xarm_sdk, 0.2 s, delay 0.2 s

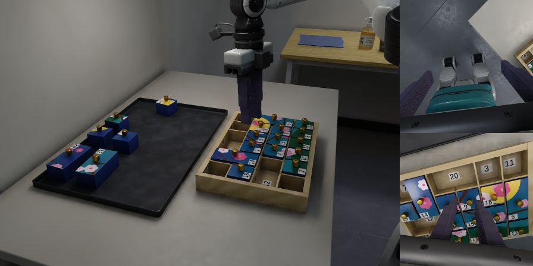R 153 -517 106, -2 11 -99, -97 -24 -1, 32. L 301 -53 362, 0 0 -100, 0 -100 0, 128. Base. Camera 698 57 484, -50 -72 -48, -82 57 -1
right.set_servo_cartesian([152.5, -516.6, 105.7, -179.6, 6.6, -76.1])
right.set_gripper_position(216)
left.set_servo_cartesian([300.6, -52.5, 362.5, 179.9, 0.0, 0.1])
left.set_gripper_position(850)
base.move(0.0, 0.0, 0.0)

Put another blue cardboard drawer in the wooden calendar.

right.set_servo_cartesian([225.7, -572.2, 116.2, -180.0, 4.8, -76.1])
right.set_gripper_position(305)
left.set_servo_cartesian([300.8, -52.8, 362.4, 179.9, 0.0, 0.1])
